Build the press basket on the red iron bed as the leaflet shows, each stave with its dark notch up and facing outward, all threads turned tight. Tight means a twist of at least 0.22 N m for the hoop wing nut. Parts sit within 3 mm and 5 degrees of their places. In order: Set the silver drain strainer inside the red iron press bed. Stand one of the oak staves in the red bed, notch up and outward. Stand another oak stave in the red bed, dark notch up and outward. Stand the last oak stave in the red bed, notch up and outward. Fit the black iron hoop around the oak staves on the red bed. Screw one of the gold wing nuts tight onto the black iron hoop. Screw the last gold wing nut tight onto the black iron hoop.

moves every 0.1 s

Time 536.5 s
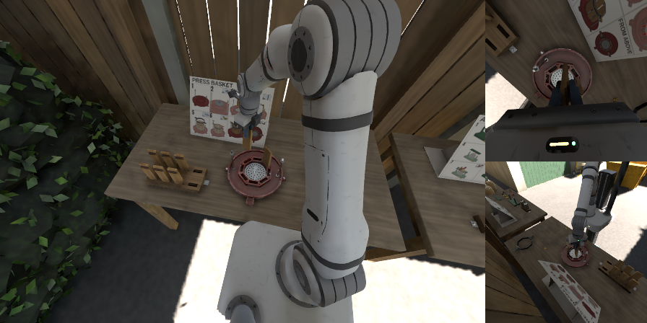C556 R509643379500600500559500580012e528526310

R536508498500457499500
R528519497501467499500
R517531498501479500500
R508533499500489500500
R503525500
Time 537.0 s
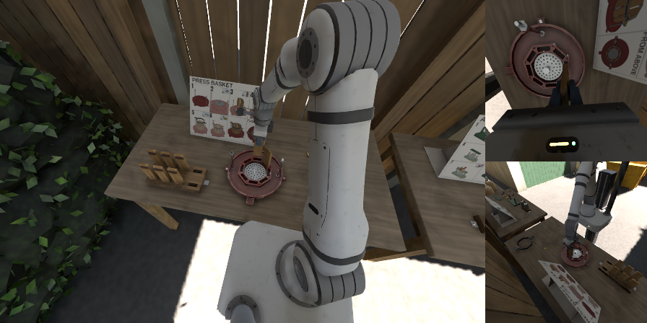C556 R520656378500600500519500598012e533528315

R500514500
hold
hold
R500500500
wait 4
R500505500
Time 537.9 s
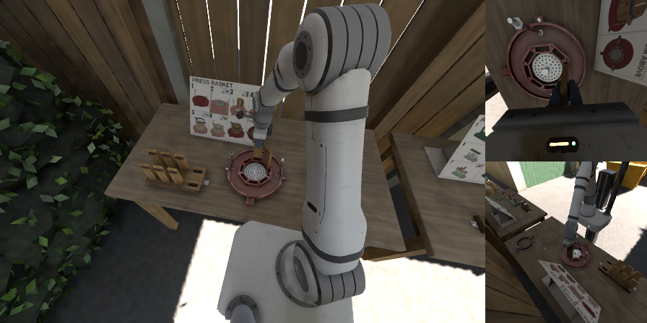C556 R520658378500600500519500598012e532530317

R501510500
R501513500
R500514500
R500514499
R500513500
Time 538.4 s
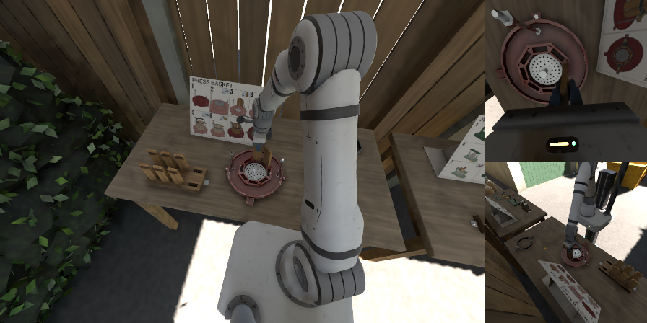C556 R520665378500600500519500598013e531533321

R500511500
R500509500
hold
hold
R500501500500500500519
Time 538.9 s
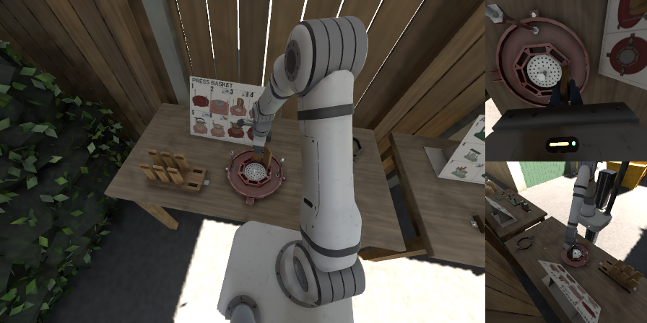C556 R520669378500600500519500598013e531535324

hold
hold
hold
hold
hold
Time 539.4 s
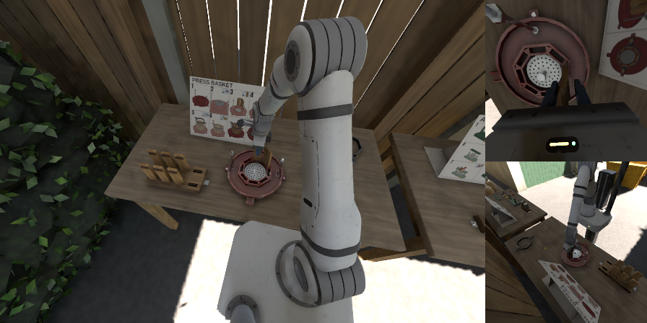C556 R520669378500600500519500598032e531535324

R500498500
R500492500
R500484500
R500469500
R498455499
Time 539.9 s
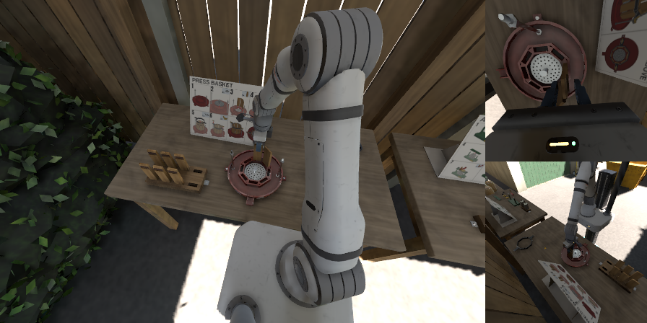C556 R520659378500600500519500598032e532532319

R492446496
R483445492
R470456488
R457470485
R447486482
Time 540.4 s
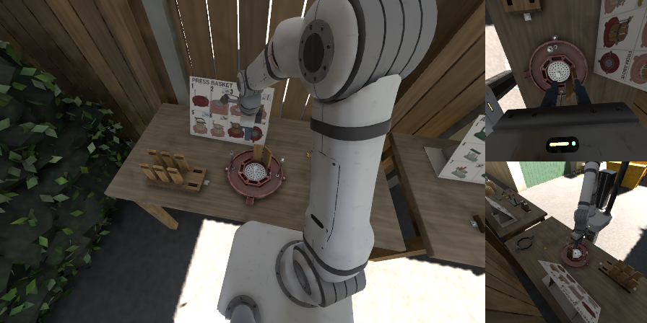C556 R504637373500600500519499598032e530522303

R442498480
R440506479
R440508479
R440509479
R440509479
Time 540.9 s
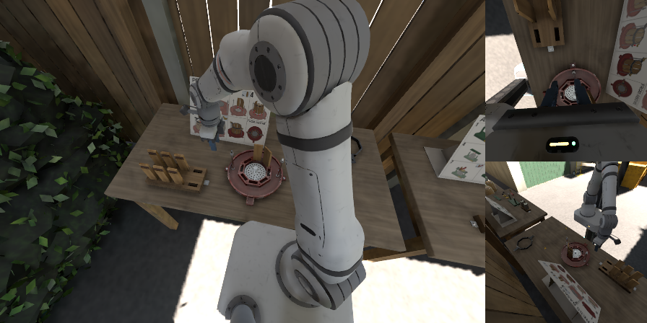C556 R475639363501600500519500598032e516524301

R439509479
R439509479
R440509479
R442510479
R449516482
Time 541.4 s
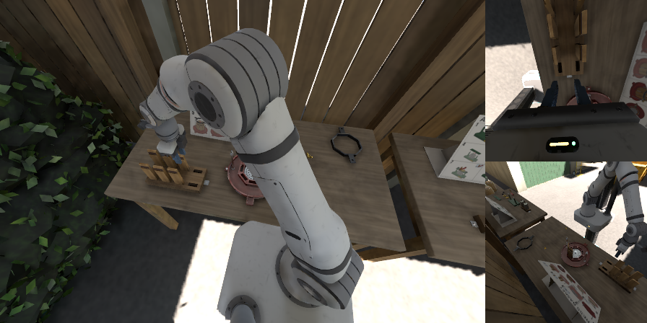C556 R440645351501600501519499598032e499531300

R459523486
R474532492
R487539496
R495541499
R499537500
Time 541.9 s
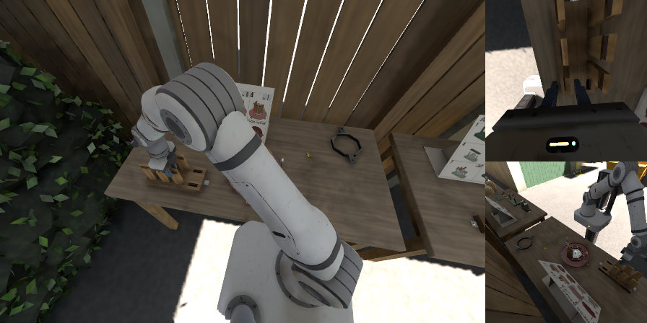C556 R430664347501600500519500598032e486542303

R500528500
R501518500
R501509500
hold
R500501500
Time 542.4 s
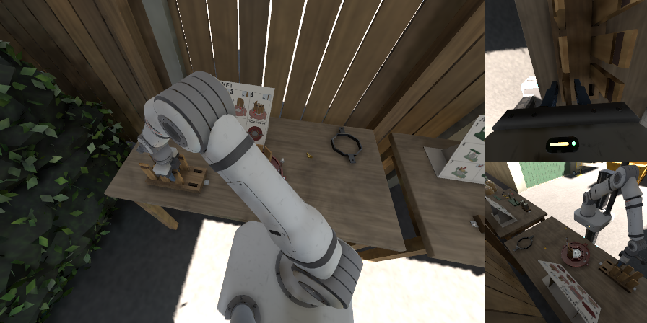C556 R430671347500600500519500598032e483547306

hold
hold
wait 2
R500499500500500500468
hold
hold
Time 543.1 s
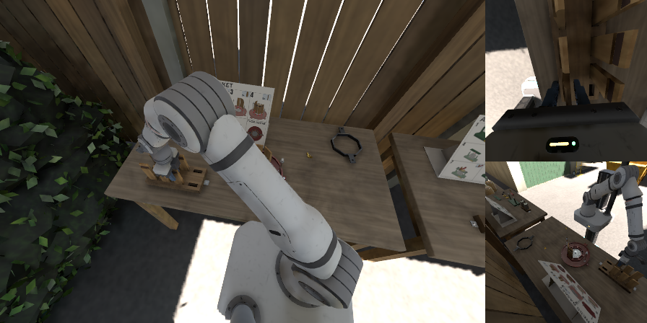C556 R430671347500600500519500598025e483547306

hold
hold
hold
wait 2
R500497500
R500490500
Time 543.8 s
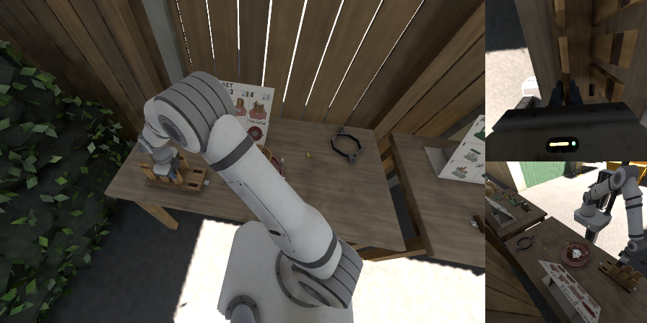C556 R430671347500600500519500598013e483547306

R501477500
R502462500
R507452502499505500500
R515448505499513500500
R527453510500524500500
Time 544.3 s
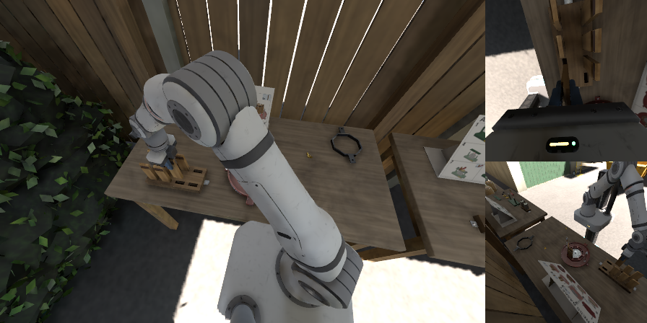C556 R433650349500600500528500596013e492536301

R540463515500534500500
R548472518499542500500
R553479520499546500500
R554482520500547499500
R554482520500548499500
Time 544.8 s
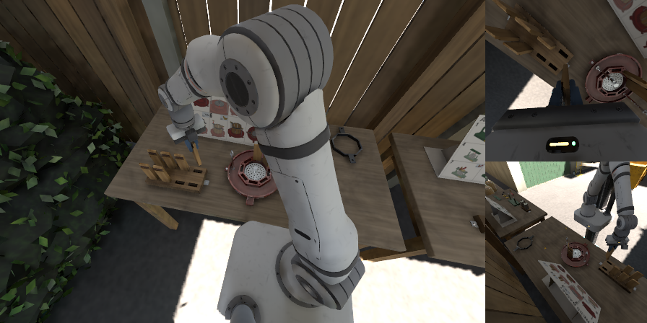C556 R459635358500600500587500549013e510525298

R555482521500548499500
R555483521500548500500
R555485521500548500500
R554490520499547500500
R551501519499545500500
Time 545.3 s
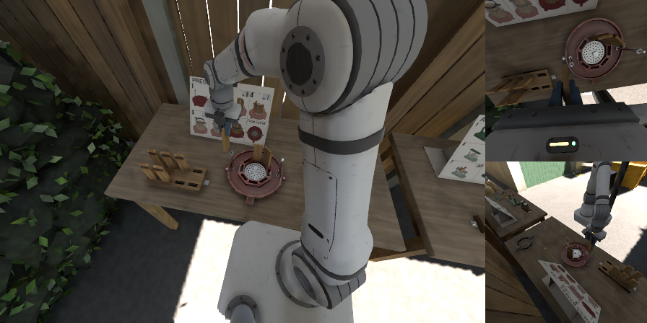C556 R488627369499600500592501462013e525520297

R547515518500541499500
R538531515500533499500
R527546511500525499500
R517553507500516499500
R509552504501508500500
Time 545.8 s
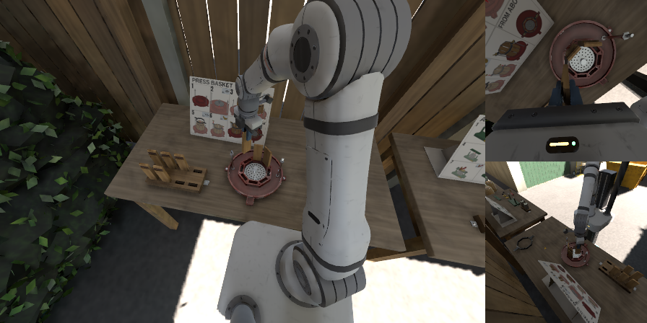C556 R507645375500600499558499419013e528525309

R503541501501503500500
R501527500
R500514500
R500505500
hold
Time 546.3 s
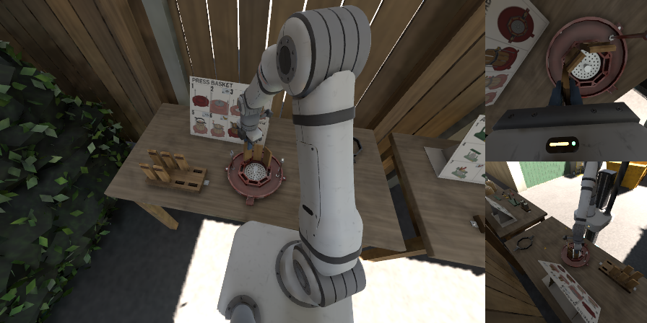C556 R508659376500600500556500417013e526530316

hold
hold
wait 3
R500505500
R500511500
R501514500
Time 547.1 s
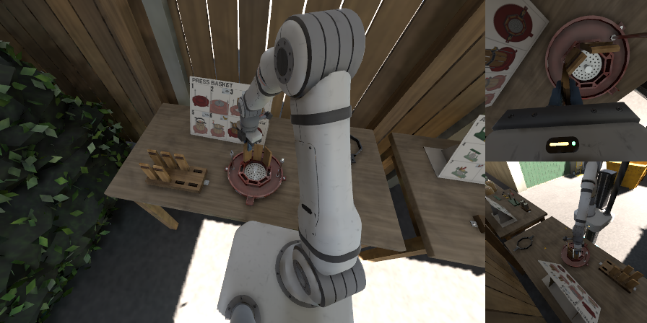C556 R508662376500600500556500417013e526531318

R501514500
R500514499
R500513500
R500511500
R500509500
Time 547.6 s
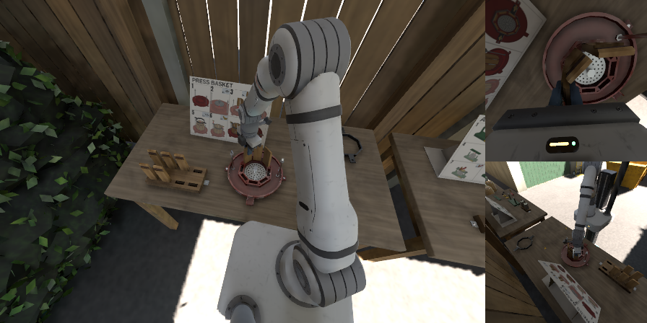C556 R508669376500600500556500417013e525535322

R500505500
hold
hold
R500502500500500500519
hold
hold
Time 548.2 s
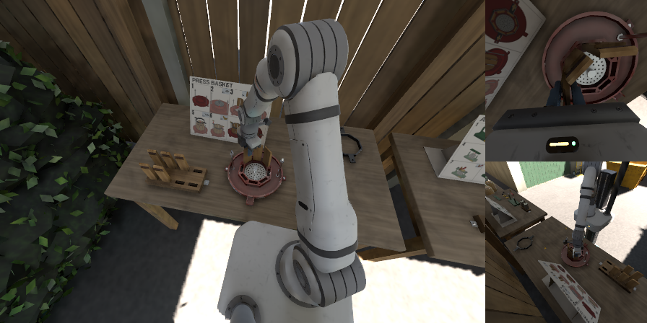C556 R508670376500600500556500417023e524536322

hold
hold
hold
R500496500
R500490500
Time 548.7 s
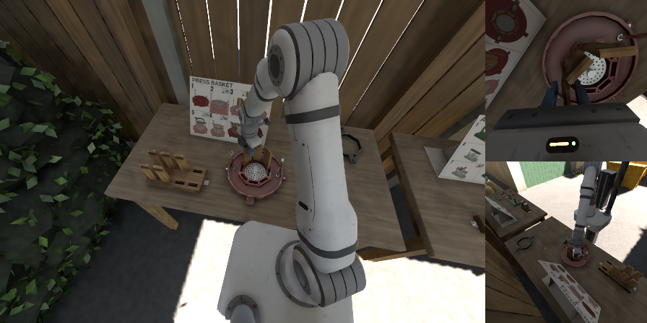C556 R508669376500600500556500417032e524536322

R500477499
R500463500
R496455499500501500500
R489455498500503500500
R477464496499507500500
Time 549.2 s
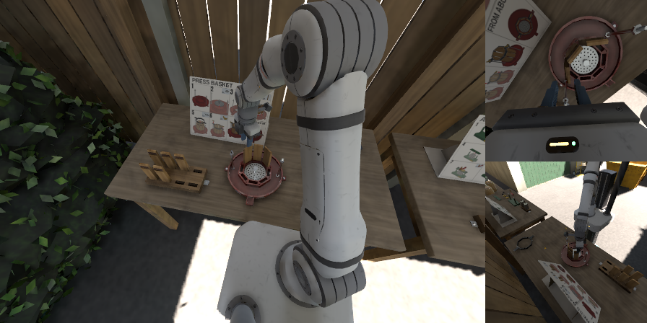C556 R505648375500600500553500415032e527527311

R463477494499511500500
R450488492500515500500
R442493492500517501500
R439495491500518501500
R439496491500519501500
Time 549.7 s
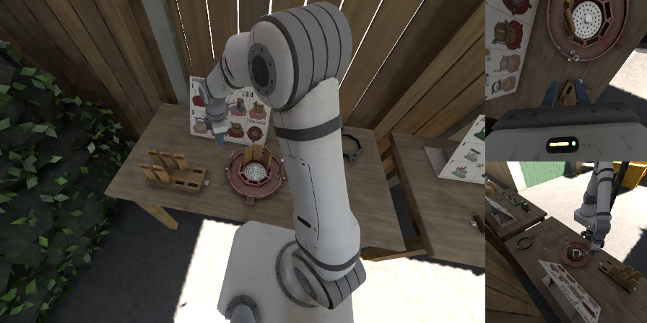C556 R476643371500600500526500403032e516527307

R438495490499519500500
R438495490499519500500
R439498491500518501500
R441502491500518501500
R449511492500516501500
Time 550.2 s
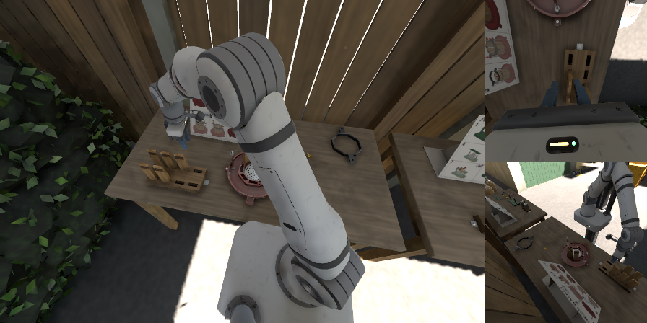C556 R443642367501600500491500400032e500535308

R461525494500512501500
R475536497500508501500
R487541499500504500500
R495541500
R499539500
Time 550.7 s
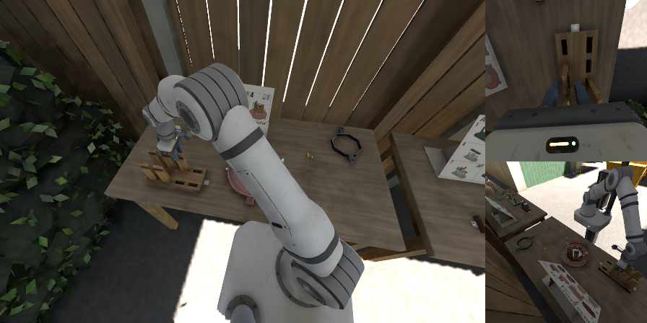C556 R434662365501600500481500402032e488547312

R500532500
R500522500
R500512500
R500505500
hold
